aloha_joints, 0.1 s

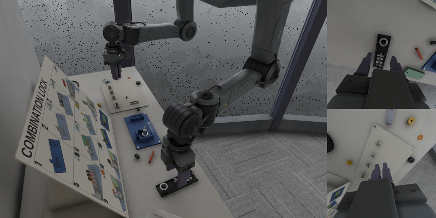R joints -14 6 -8 115 20 -100 41, 345 -245 90, 0 0 -100, -78 -62 0, 11. L joints -19 -7 18 113 -1 -93 -13, 298 335 50, 0 0 -100, 10 -99 0, 55. Torso joints 562. Base. Camera 494 698 595, -31 -74 -60, -93 37 2
[-0.336, -0.122, 0.322, 1.975, -0.023, -1.619, -0.218, 0.58, -0.245, 0.102, -0.139, 2.002, 0.355, -1.751, 0.710, 0.11, 0.562, 0.000, 0.000, 0.000]

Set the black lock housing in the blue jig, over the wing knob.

[-0.334, -0.121, 0.326, 1.913, -0.023, -1.557, -0.221, 0.58, -0.245, 0.102, -0.139, 2.003, 0.355, -1.752, 0.710, 0.11, 0.562, 0.000, 0.000, 0.000]
